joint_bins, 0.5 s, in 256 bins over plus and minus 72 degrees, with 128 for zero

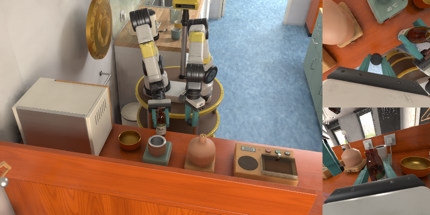R joints -8 20 11 140 5 -59 -14, 643 8 84, 95 27 -14, 28 -96 0, 47. L joints -33 28 -40 80 9 78 132, 620 143 106, -1 0 -100, -68 -73 0, 37. Camera 1795 235 1070, -78 -16 -60, -20 98 1

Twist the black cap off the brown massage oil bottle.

128 128 128 128 128 128 128 86 130 133 130 143 131 108 125 0
